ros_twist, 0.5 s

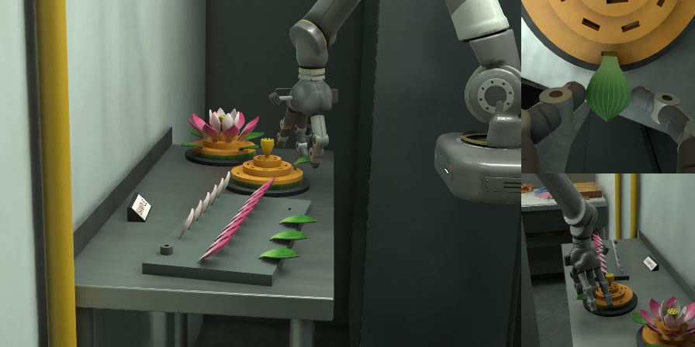R 425 -233 70, -1 -2 -100, 35 -94 2, 43, tips 0 -34 175, 30 110 168, 0 32 178, -30 111 167. Base. Camera 497 1747 527, 2 -97 -25, -100 -3 2

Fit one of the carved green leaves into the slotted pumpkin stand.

twist: {linear: {x: 0.000, y: 0.000, z: -0.007}, angular: {x: 0.00, y: 0.00, z: 0.00}}
gripper: {position: 0.028}
thumb: {thumb_x: 0.000, thumb_y: 0.000, thumb_z: 0.000}
index: {index_x: 0.000, index_y: 0.000, index_z: 0.000}
middle: {middle_x: 0.000, middle_y: 0.000, middle_z: 0.000}
ring: {ring_x: 0.000, ring_y: 0.000, ring_z: 0.000}
cmd_vel: {linear: {x: 0.000, y: 0.000}, angular: {z: 0.000}}
